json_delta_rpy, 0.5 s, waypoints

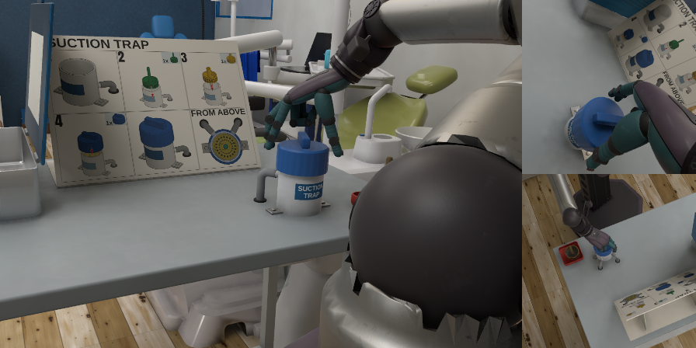R 472 -370 113, 0 0 -100, 89 45 0, 96, tips 15 -13 123, 23 106 124, 6 106 126, -10 40 66, -21 39 60. Camera -52 284 312, 66 -70 -29, -72 -70 5

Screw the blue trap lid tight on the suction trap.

{"arm": {"position": {"x": 0.2, "y": -0.1, "z": 0.1}, "grip": 0.91, "thumb": {"thumb_x": 0.0, "thumb_y": 6.6, "thumb_z": 1.4}, "index": {"index_x": -0.1, "index_y": -10.3, "index_z": 1.1}, "middle": {"middle_x": -0.1, "middle_y": -8.3, "middle_z": 0.0}, "ring": {"ring_x": 0.0, "ring_y": 0.1, "ring_z": 0.1}, "little": {"little_x": 0.2, "little_y": 0.0, "little_z": 0.0}}}
